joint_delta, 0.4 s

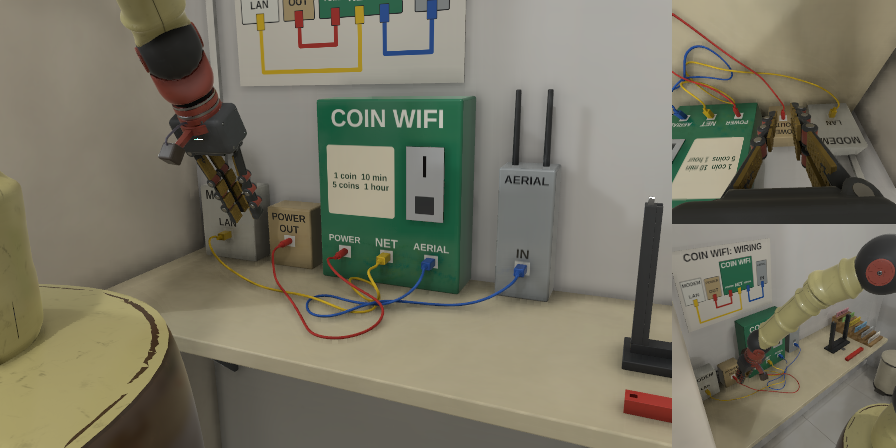R joints -8 -16 75 79 -35 16 51, 625 33 141, 49 -10 -87, 20 98 0, 22. Torso joints 235. Camera -227 -362 350, 93 27 -25, 27 -96 -3

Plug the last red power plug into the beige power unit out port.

R500497503500497500502500
